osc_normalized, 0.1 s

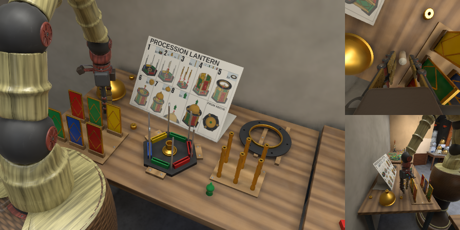R 502 248 63, 0 0 -100, -77 -64 0, 36. Base. Camera -234 -559 929, 64 42 -65, 58 -81 4

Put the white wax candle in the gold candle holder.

[0.000, 0.000, 0.000, 0.000, 0.000, 0.000, 0.78, 0.000, 0.000, 0.000]
